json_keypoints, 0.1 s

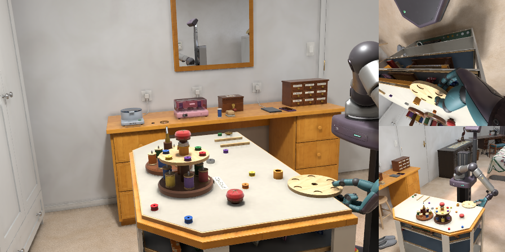R 400 328 17, 61 -79 1, 0 -1 -100, 18, tips 15 29 124, 24 62 125, 6 62 125, -10 40 66, -21 39 60. Base. Camera 972 1120 432, -19 -96 -23, -98 21 -5
{"arm": {"points": [327.2, 422.8, 15.9, 400.4, 327.9, 35.7, 400.5, 327.6, -2.4], "thumb": [15.4, 28.8, 124.0], "index": [23.6, 61.8, 125.3], "middle": [6.4, 62.1, 124.9], "ring": [-9.8, 40.1, 66.0], "little": [-21.4, 39.1, 59.6]}, "base": [0.0, 0.0, 0.000]}

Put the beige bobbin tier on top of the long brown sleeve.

{"arm": {"points": [327.2, 423.0, 15.7, 400.4, 328.1, 32.3, 400.5, 327.9, 0.8], "thumb": [15.4, 31.8, 124.0], "index": [23.6, 56.8, 125.3], "middle": [6.4, 58.1, 124.9], "ring": [-9.9, 40.4, 65.4], "little": [-20.7, 38.9, 59.0]}, "base": [-0.1, 0.0, 0.000]}
